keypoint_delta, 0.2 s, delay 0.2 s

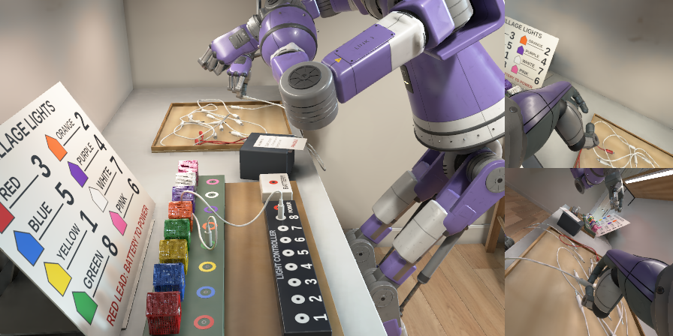R -43 400 1444, -10 98 -20, -24 -22 -95, 0, tips 18 37 105, 19 56 108, 7 44 64, -10 42 57. L -91 232 1146, -37 67 64, 78 -15 61, 13, tips 17 -27 106, 17 -66 107, 6 -43 74, -10 -40 66. Base. Camera 465, -1 40 92, 100 1 0

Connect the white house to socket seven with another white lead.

R482486466474476427456458434t503519488i504481486m500500500r500499500 L490524530516479520517490523t500500500i500500500m500500500r500500500 B500500500
